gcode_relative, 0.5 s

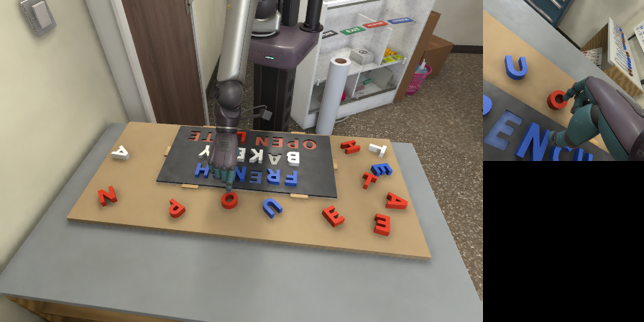R 591 188 71, 0 0 -100, 92 39 0, 42, tips 15 7 125, 15 86 126, 6 43 74, -10 40 66, -22 40 58. Base. Camera 1029 491 682, -60 -36 -71, -50 86 -2

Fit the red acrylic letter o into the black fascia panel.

G91 G1 X24.5 Y10.5 Z-9.4 A0.4 B0.1 C0.4 S42.3
M100 (little) 0.8 -0.1 1.5
